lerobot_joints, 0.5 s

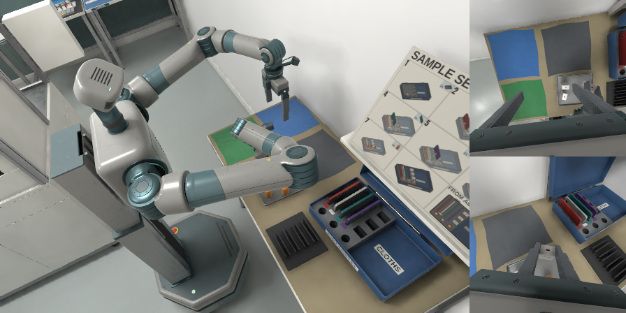R joints 94 23 -110 126 56 -103 139, 574 -151 133, 53 -36 -77, -56 -83 0, 39. L joints 99 17 -87 87 99 -96 71, 630 31 268, 0 0 -100, 0 -100 0, 128. Torso joints 704. Base. Camera 239 -775 1078, 13 63 -77, 90 -40 -18
{"right_j1.pos": 94.0, "right_j2.pos": 22.8, "right_j3.pos": -109.9, "right_j4.pos": 126.1, "right_j5.pos": 55.6, "right_j6.pos": -103.5, "right_j7.pos": 138.8, "right_grip.pos": 30, "left_j1.pos": 99.4, "left_j2.pos": 17.1, "left_j3.pos": -87.0, "left_j4.pos": 87.1, "left_j5.pos": 98.6, "left_j6.pos": -96.1, "left_j7.pos": 70.7, "left_grip.pos": 100, "t1.pos": 704.0, "forward.pos": 0.0, "left.pos": 0.0, "turn_left.pos": 0.0}

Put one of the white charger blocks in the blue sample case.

{"right_j1.pos": 98.8, "right_j2.pos": 41.4, "right_j3.pos": -114.6, "right_j4.pos": 135.3, "right_j5.pos": 46.2, "right_j6.pos": -92.5, "right_j7.pos": 121.9, "right_grip.pos": 23, "left_j1.pos": 99.3, "left_j2.pos": 17.2, "left_j3.pos": -87.1, "left_j4.pos": 87.2, "left_j5.pos": 98.5, "left_j6.pos": -96.0, "left_j7.pos": 70.7, "left_grip.pos": 100, "t1.pos": 705.9, "forward.pos": 0.1, "left.pos": 0.1, "turn_left.pos": 0.0}
